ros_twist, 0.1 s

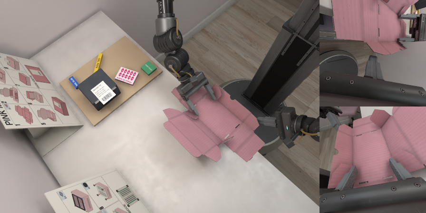R 408 -94 17, 2 78 -63, 100 -3 0, 85. L 303 96 15, 24 -72 -65, -24 -69 68, 0. Base. Camera 742 107 864, -22 -34 -91, -74 67 -7

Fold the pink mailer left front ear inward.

right_twist: {linear: {x: 0.000, y: 0.000, z: 0.000}, angular: {x: 0.00, y: 0.00, z: 0.00}}
right_gripper: {position: 0.085}
left_twist: {linear: {x: 0.081, y: 0.041, z: 0.065}, angular: {x: 0.00, y: 0.00, z: 0.00}}
left_gripper: {position: 0.000}
cmd_vel: {linear: {x: 0.000, y: 0.000}, angular: {z: 0.00}}
